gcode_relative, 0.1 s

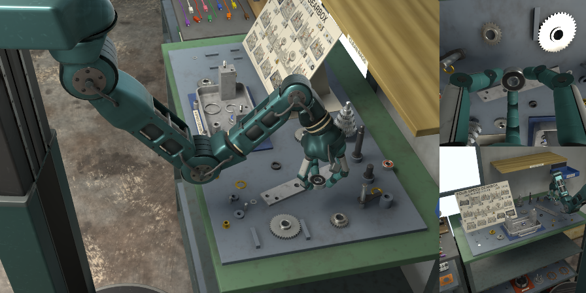R 550 71 963, 1 0 -100, -95 32 -1, 34, tips 0 -25 152, 23 13 152, -22 12 152. Base. Camera 385 -923 1941, -5 75 -66, 100 6 -1

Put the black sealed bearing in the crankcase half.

G91 G1 X-2.8 Y6.7 Z-11.0 A0.1 B0.0 C0.2 S19.6
